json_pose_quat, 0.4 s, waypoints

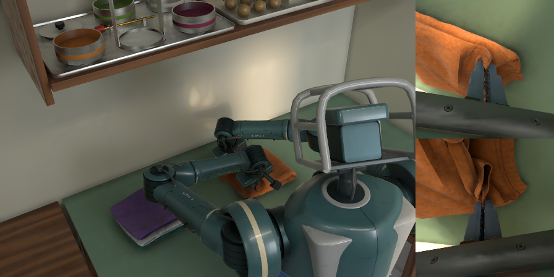R 590 48 42, 26 -21 -94, -20 94 -26, 3. L 471 19 41, 41 -17 -89, -19 95 -26, 5. Base. Camera -577 483 1075, 77 -23 -59, -31 -95 -4
{"right": {"position": [0.590, 0.048, 0.042], "rotation": [0.116, -0.114, 0.979, -0.121], "gripper": 0.003}, "left": {"position": [0.471, 0.019, 0.041], "rotation": [0.200, -0.120, 0.966, -0.112], "gripper": 0.005}, "base": [0.000, 0.000, 0.000]}

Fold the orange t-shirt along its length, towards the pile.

{"right": {"position": [0.589, 0.052, 0.039], "rotation": [0.117, -0.114, 0.980, -0.117], "gripper": 0.013}, "left": {"position": [0.470, 0.023, 0.039], "rotation": [0.201, -0.119, 0.966, -0.111], "gripper": 0.013}}
